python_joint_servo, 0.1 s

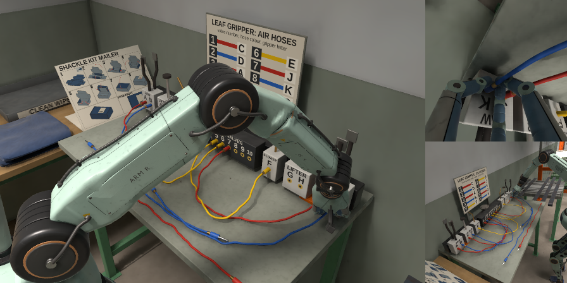R joints 24 45 85 49 30 -157, 630 -203 51, 47 15 -87, -9 99 13, 5, tips 0 -16 145, 8 2 146, 1 7 142. Torso joints 291. Base. Camera -114 -495 752, 59 60 -54, 72 -70 0
arm.servo_j([0.427, 0.787, 1.476, 0.855, 0.522, -2.744])
arm.gripper.move(0.005)
arm.move_thumb(0.000, -0.016, 0.145)
arm.move_index(0.008, 0.002, 0.146)
arm.move_middle(0.001, 0.007, 0.142)
torso.move(0.291)
base.move(0.000, 0.000, 0.000)

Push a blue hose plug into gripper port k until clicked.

arm.servo_j([0.430, 0.779, 1.488, 0.869, 0.522, -2.768])
arm.gripper.move(0.031)
arm.move_thumb(0.000, 0.012, 0.127)
arm.move_index(-0.026, -0.016, 0.113)
arm.move_middle(0.024, -0.013, 0.117)
